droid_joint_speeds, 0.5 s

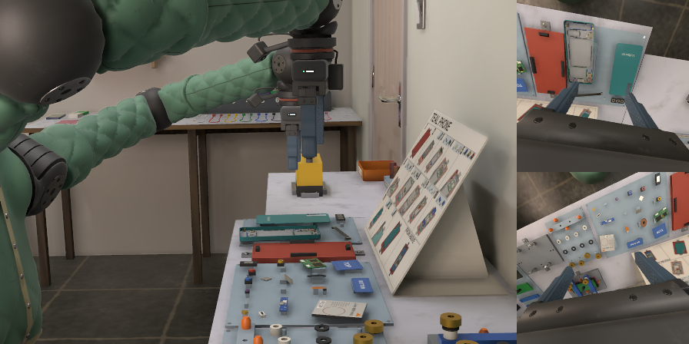R joints 123 26 -96 100 -60 93 -110, 681 28 1099, 0 0 -100, -6 100 0, 110. L joints 151 83 -131 119 105 -104 42, 558 530 982, 0 0 -100, -11 99 0, 84. Torso joints 448. Camera 856 -1072 1269, -23 96 -19, 97 23 -3

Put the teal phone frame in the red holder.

[-0.04, -0.16, 0.00, 0.27, -0.02, -0.22, 0.23, 0.00, -0.19, -0.06, -0.14, 0.27, -0.13, 0.34, 0.50, 0.24, 0.001]
